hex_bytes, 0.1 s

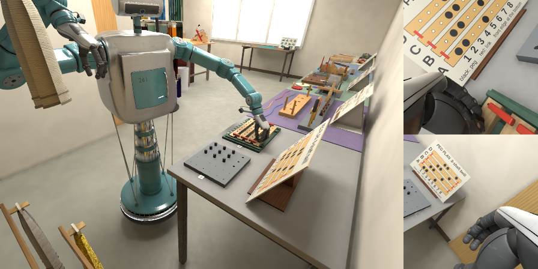R -329 163 638, 0 100 0, 88 0 -47, 33, tips 15 23 124, 24 71 125, 6 70 125. L 341 567 944, -2 100 -2, -57 1 82, 6, tips 16 -35 125, 24 -57 126, 6 -56 125. Base. Camera 595, 2 50 86, 100 -4 0

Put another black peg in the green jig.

800800800800800800A8C800800800800800800800800800800800800800800800EA28018188018027E98028007EC801800800800
